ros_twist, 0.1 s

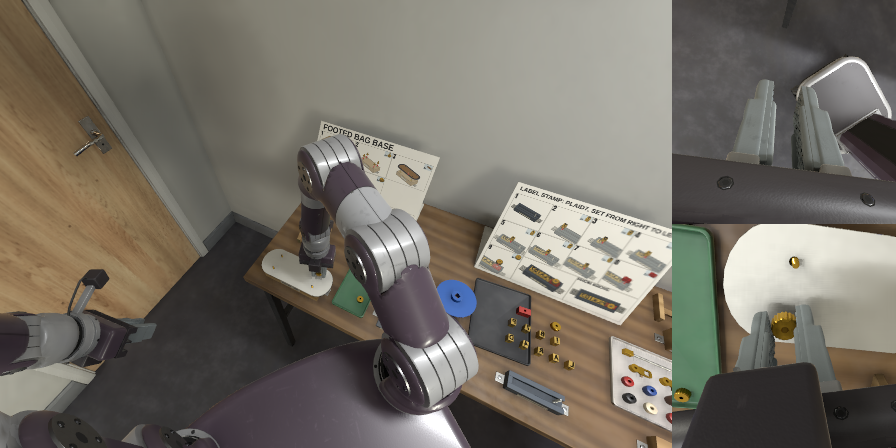R 429 -150 71, -1 0 -100, 53 85 0, 19. L 331 245 294, 30 -26 -92, -67 -74 -1, 18. Base. Head -23 53. Camera 11 -28 880, 56 -23 -80, -39 -92 0

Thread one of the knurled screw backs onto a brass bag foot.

right_twist: {linear: {x: 0.012, y: -0.006, z: -0.015}, angular: {x: -0.02, y: -0.03, z: 0.63}}
right_gripper: {position: 0.014}
left_twist: {linear: {x: 0.000, y: 0.000, z: 0.000}, angular: {x: 0.00, y: 0.00, z: 0.00}}
left_gripper: {position: 0.018}
cmd_vel: {linear: {x: 0.000, y: 0.000}, angular: {z: 0.00}}
head: {pan: 0.00, tilt: 0.00}
